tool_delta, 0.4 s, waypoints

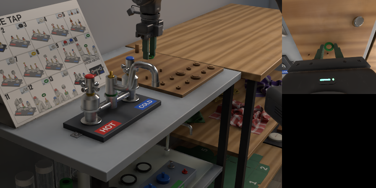R 36 484 1472, 0 100 0, 56 0 83, 33. Base. Camera 546, 1 40 92, 100 -1 0

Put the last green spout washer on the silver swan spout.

R462374434500500500494 B500500500
